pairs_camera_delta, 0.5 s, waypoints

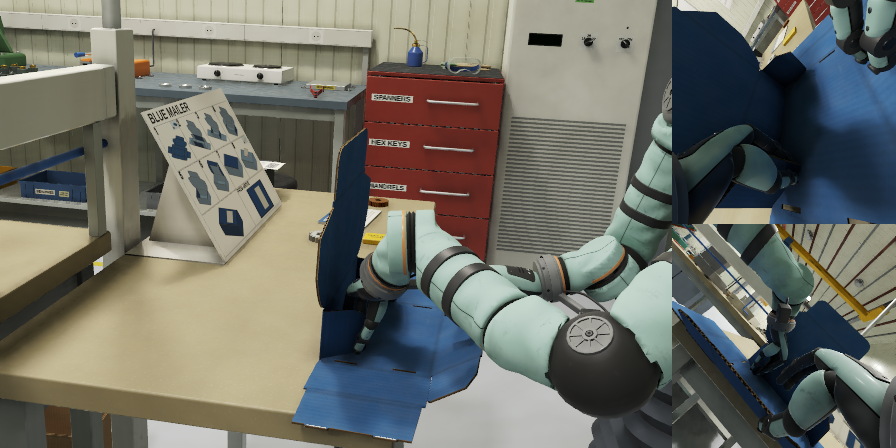R 174 130 991, -65 72 24, -76 -63 -16, 41, tips 12 8 104, 18 61 105, 4 62 105. L 29 163 983, -18 96 23, 43 29 -86, 0, tips 11 -32 105, 18 -42 105, 4 -42 104. Base. Camera 1255, 4 -96 -29

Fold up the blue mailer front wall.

R: position x=-54 y=-23 z=+5 rotation rx=+0.0 ry=+0.1 rz=-0.1 grip=-10 thumb thumb_x=+1 thumb_y=+8 thumb_z=+1 index index_x=+0 index_y=+1 index_z=+0 middle middle_x=+0 middle_y=-1 middle_z=+0 | L: position x=-1 y=+11 z=+2 rotation rx=-0.4 ry=+0.2 rz=-0.2 thumb thumb_x=+5 thumb_y=-24 thumb_z=-10 index index_x=-2 index_y=+13 index_z=-6 middle middle_x=+0 middle_y=+5 middle_z=-2
